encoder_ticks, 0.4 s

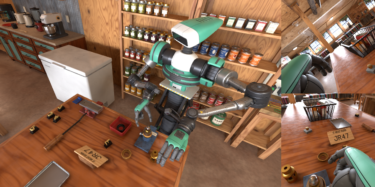R joints 37 22 -50 118 9 -82 96, 487 28 139, 26 56 -79, 91 -42 0, 49, tips 15 3 124, 15 90 126, 7 44 74, -10 40 66, -22 39 60. L joints 111 55 -118 101 20 -43 91, 656 250 242, 58 3 -81, -81 -3 -58, 46, tips 15 -16 124, 24 -77 125, 6 -77 125, -10 -40 66, -22 -39 59. Torso joints 369. Base. Camera 944 328 794, -62 -47 -62, -64 77 6
2464,2301,1483,3387,2151,1116,3140,49,15,3,124,15,90,126,7,44,74,-10,40,66,-22,39,60,3310,2676,702,3192,2275,1560,3084,46,15,-16,124,24,-77,125,6,-77,125,-10,-40,66,-22,-39,59,369,0,0,2048

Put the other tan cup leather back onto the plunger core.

2527,2294,1526,3276,2228,1174,3075,49,15,3,124,15,90,126,7,44,74,-10,40,66,-21,39,60,3312,2676,702,3193,2276,1559,3083,46,15,-16,124,24,-77,125,6,-77,125,-10,-40,65,-21,-39,59,368,0,0,2048
